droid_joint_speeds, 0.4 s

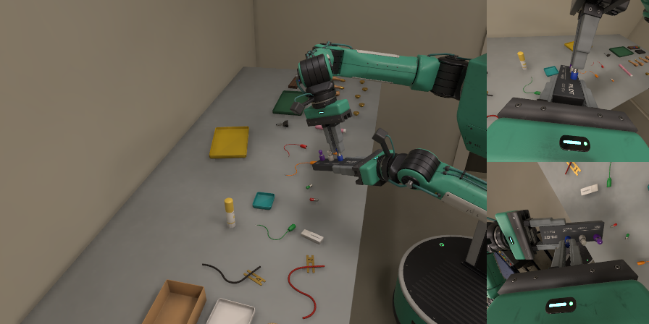R joints 102 45 -83 88 116 -91 -146, 622 -198 248, -5 39 -92, 24 -89 -39, 9. L joints 78 18 -72 91 98 -37 160, 628 -166 212, 14 -92 -37, -99 -15 0, 43. Torso joints 538. Camera 1309 458 832, -43 -71 -55, -83 55 -7

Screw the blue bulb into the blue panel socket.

[0.17, 0.00, -0.26, -0.01, 0.13, 0.11, 2.01, 0.94, 0.00, 0.00, 0.00, 0.00, 0.00, 0.00, 0.00, 0.70, -0.003]
